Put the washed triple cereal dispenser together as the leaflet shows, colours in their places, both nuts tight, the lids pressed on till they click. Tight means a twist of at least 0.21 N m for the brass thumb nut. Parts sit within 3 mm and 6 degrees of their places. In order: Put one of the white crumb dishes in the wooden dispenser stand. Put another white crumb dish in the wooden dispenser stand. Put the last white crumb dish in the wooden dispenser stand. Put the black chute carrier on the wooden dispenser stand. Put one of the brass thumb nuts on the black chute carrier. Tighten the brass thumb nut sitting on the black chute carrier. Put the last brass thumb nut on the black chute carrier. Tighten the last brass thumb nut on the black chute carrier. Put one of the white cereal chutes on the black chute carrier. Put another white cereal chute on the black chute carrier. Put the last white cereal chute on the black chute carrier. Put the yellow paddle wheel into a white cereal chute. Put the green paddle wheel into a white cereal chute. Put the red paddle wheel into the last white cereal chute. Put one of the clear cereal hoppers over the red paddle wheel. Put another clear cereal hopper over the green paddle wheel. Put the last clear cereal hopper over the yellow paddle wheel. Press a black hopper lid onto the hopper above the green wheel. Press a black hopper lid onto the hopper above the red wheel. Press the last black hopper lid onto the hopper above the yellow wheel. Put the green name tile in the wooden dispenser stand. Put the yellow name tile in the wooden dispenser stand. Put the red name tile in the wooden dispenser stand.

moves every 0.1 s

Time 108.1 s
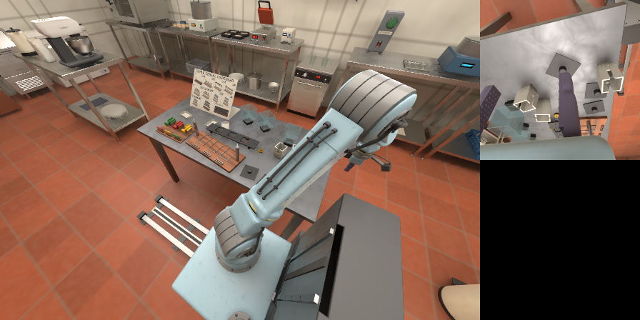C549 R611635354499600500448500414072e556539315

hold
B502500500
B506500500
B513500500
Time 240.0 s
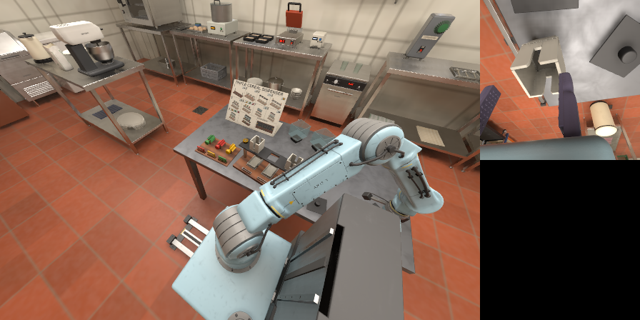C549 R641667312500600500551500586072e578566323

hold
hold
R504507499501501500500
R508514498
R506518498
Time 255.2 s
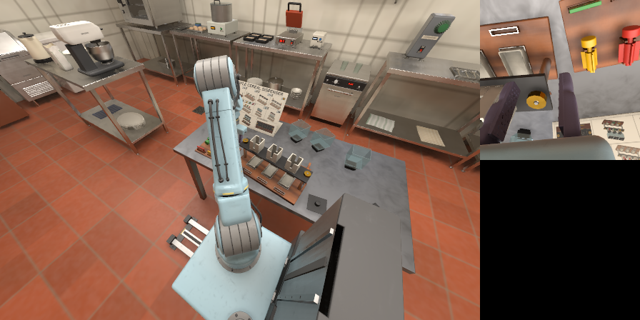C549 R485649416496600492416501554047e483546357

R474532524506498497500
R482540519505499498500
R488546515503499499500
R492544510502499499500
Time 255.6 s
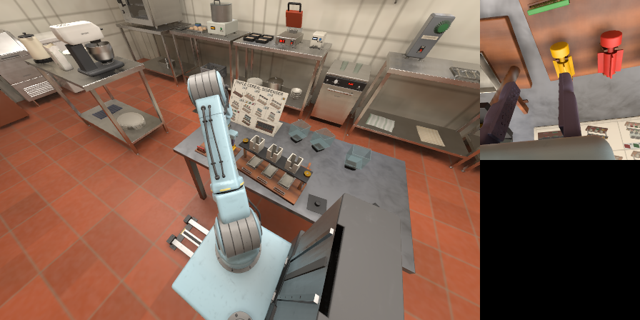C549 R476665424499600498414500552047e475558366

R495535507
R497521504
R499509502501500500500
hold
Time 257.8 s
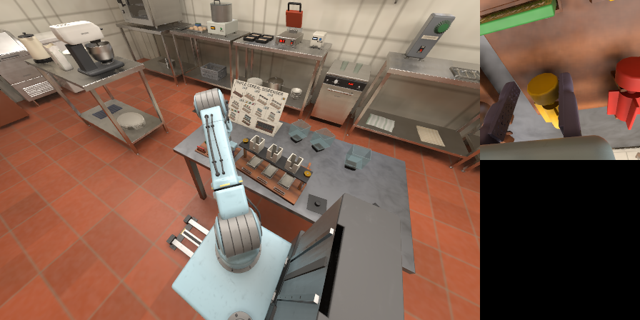C549 R476688428500600499415500552047e474574375

R500500500500500500460
R500500500500500500460
R500500500500500500460
R500500500500500500460
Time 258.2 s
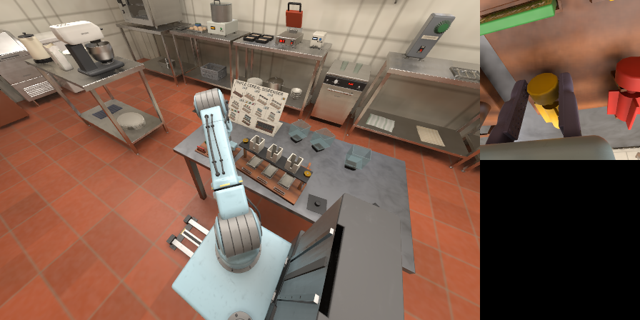C549 R476688428500600499415500552031e474574375

hold
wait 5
R499500500
hold
hold
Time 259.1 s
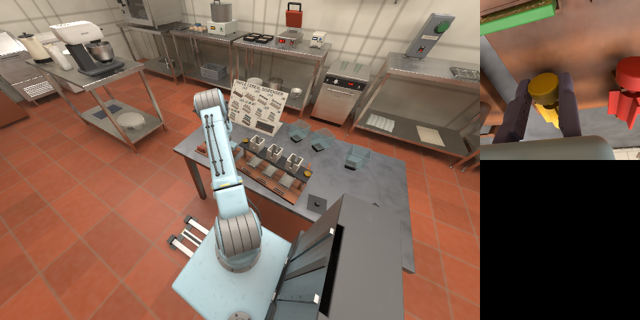C549 R476688428500600499415500553030e474574375

R499489500
R500477500
R504467497
R509464493500501500500
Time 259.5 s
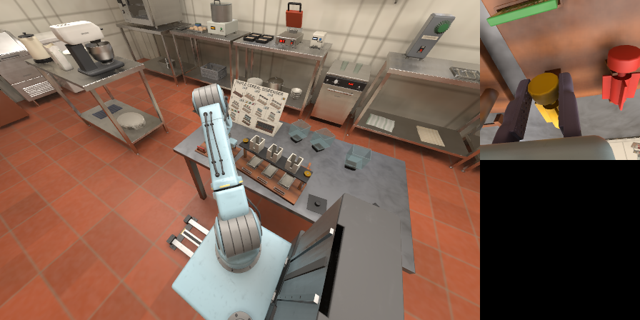C549 R476679427500600499415500552030e474568372

R514459490
R517454488500502500500
R518452486
R518452485499502500500
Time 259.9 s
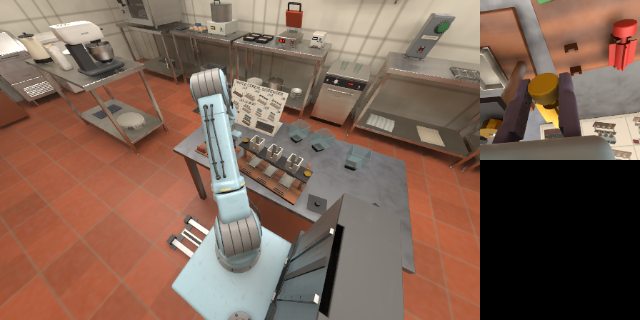C549 R483660422500600500416500554030e478553363

R521455484499503500500
R525457482500503500500
R530462478500503500500
R533469474499503500500
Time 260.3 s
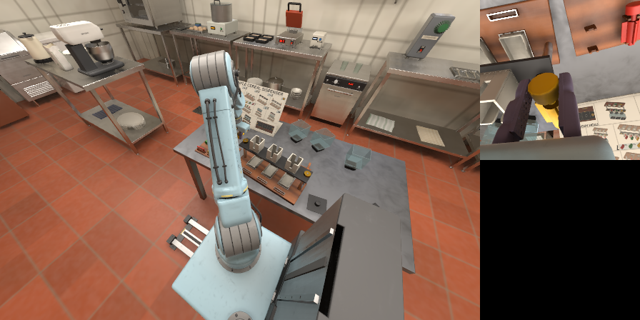C549 R493641414499600500418500558030e484540351

R536481472499504500500
R536493473499504500500
R529501478500503500500
R521503484500502500500
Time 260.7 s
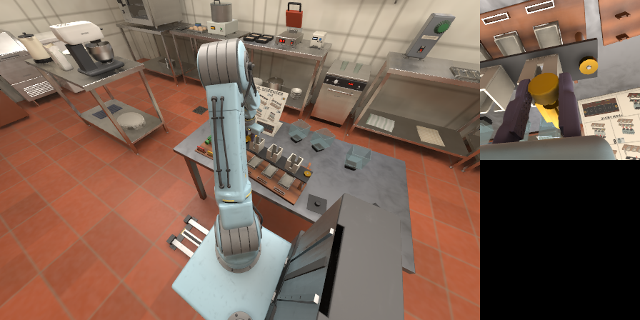C549 R508637403499600499421500562030e491533343

R511503492
hold
hold
hold
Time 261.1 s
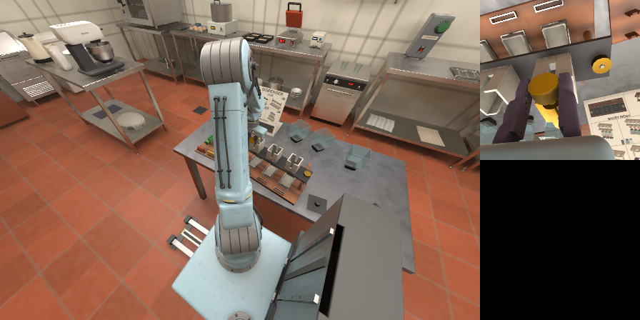C549 R511638401499600499422500563030e493533343

R500505500500501499500
R501509499
R500510499501500499500
R500509500
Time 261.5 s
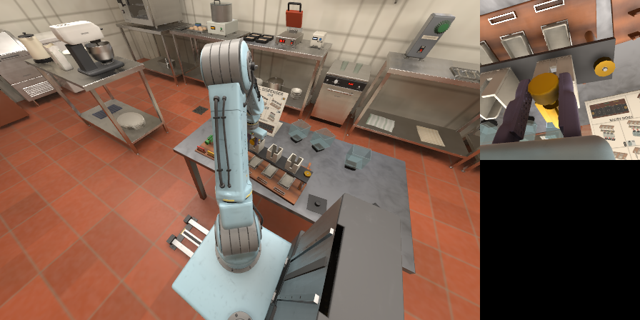C549 R511640401500600499422501563030e492534344

R500510500
R500511500e505504507
R500511500e505504507
R500512500
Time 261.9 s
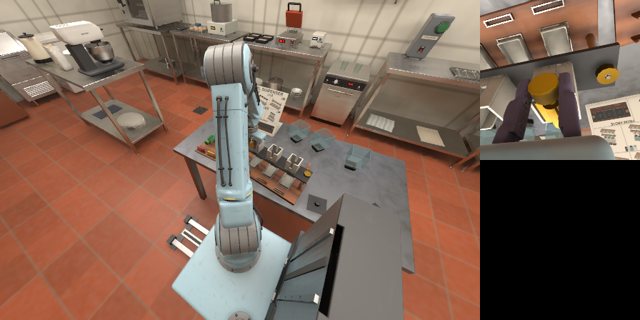C549 R511645401500600500422501563030e493535347

R500515500
R500516500
R500515500
R500513500
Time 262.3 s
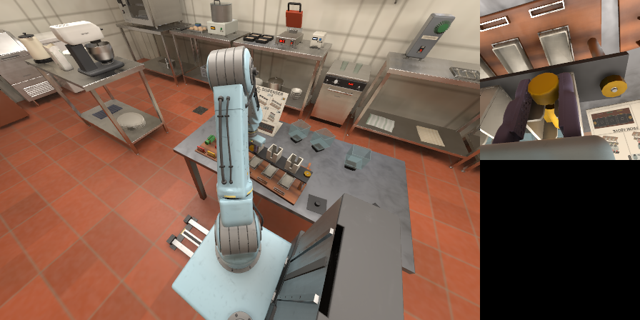C549 R511652401501600500422501563030e494539351

R500508500
hold
hold
R500501500499500500514
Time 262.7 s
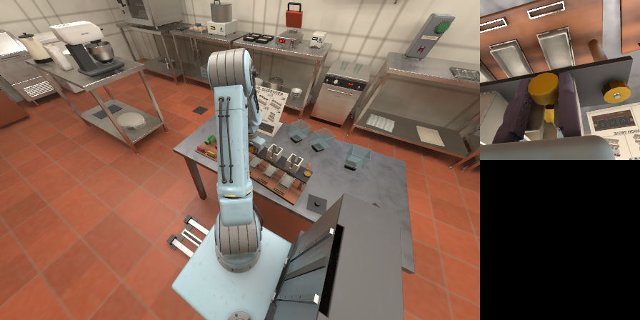C549 R511654401501600500422501563030e494539352

R500501500499500500511
hold
hold
R500497500
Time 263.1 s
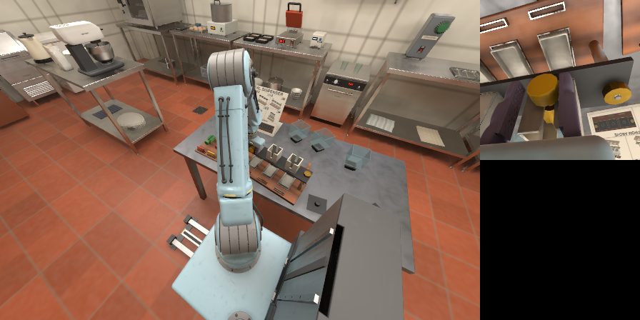C549 R511654401501600499422501563041e494540352

R499492501
R499483501
R499474501
R497474502
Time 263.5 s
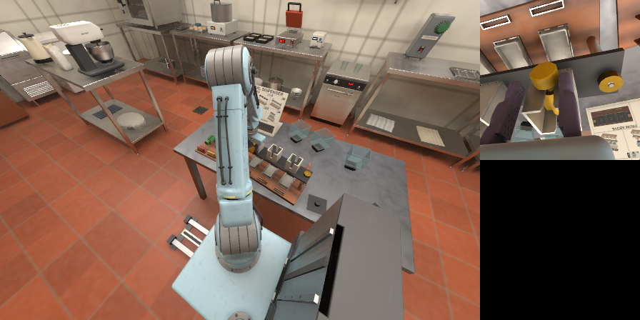C549 R511647401501600499422501563041e493537348

R494482504
R486491509500499500506
R476497516
R467503522500498501500
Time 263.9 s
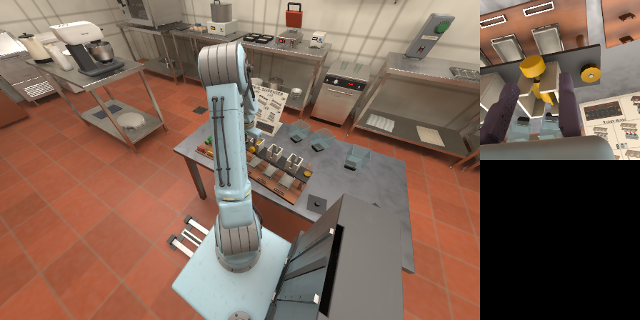C549 R505642405501600499422501562047e489536347

R462510525500497501500
R460515526
R459519526501498500500
R460521526501497500500
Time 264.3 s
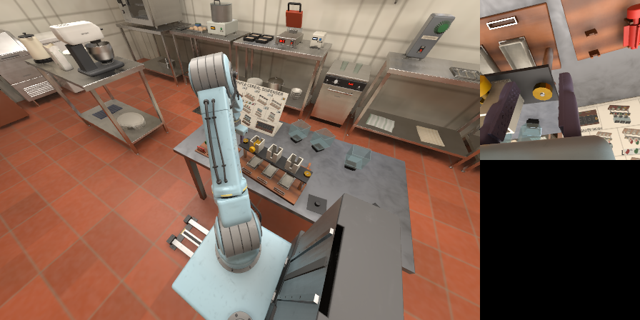C549 R488648416500600499420501560047e481544355

R460522526
R460522526500498500500
R461522526500498500500
R462522526500498500500
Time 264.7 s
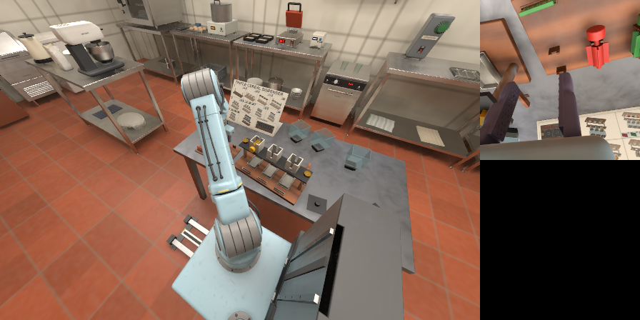C549 R470657427500600499418501557047e471556363

R461522526501498500500
R461522526501498500500
R460522525501497501500
R462522525
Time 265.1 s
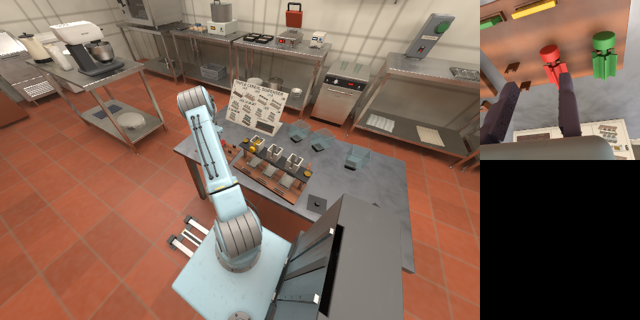C549 R453667438500600500416500554047e462572370

R463520524500498500500
R468517521500498500500
R477514516
R486508510
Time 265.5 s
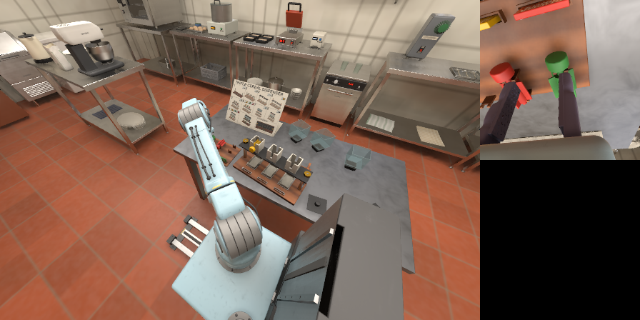C549 R440675447500600499415501552047e457589375

R494503504501499500500
hold
hold
hold
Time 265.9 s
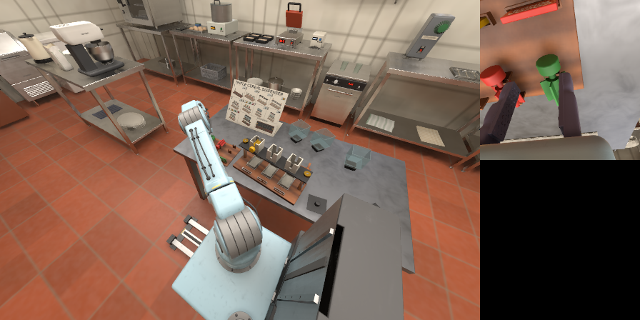C549 R438676448500600500414500551047e456591376

hold
hold
R501500501
hold
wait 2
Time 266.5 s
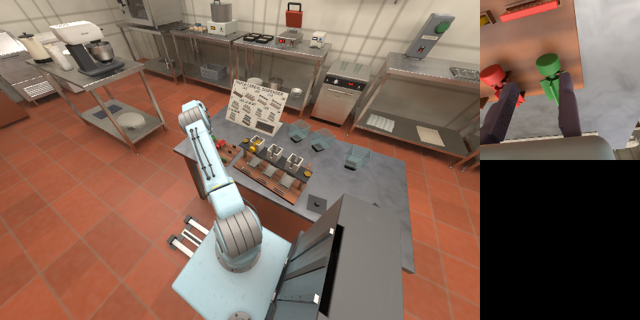C549 R438676448500600500414500551047e456591376

R501508501499500501500
R501517503499501501500
R501520503
R501518501
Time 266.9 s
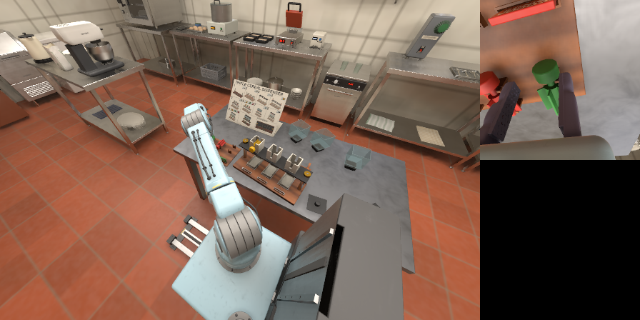C549 R439681449500600499415500552047e457596377

R501514500
R501512499
R501510499
R502509499
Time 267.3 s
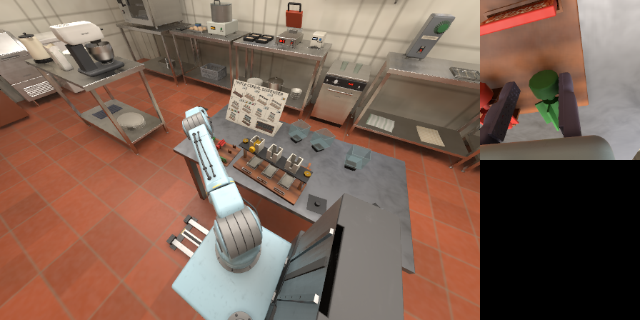C549 R439687449499600499415500552047e457599378

R501506500
hold
hold
R501500500500500500460
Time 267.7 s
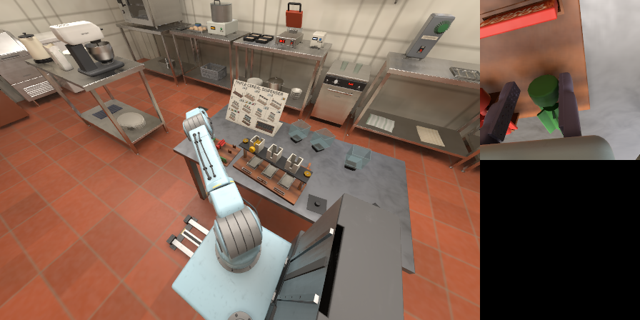C549 R439688449499600499415500552047e457600378

R501500500500500500460
R500500500500500500460
R500500500500500500460
hold
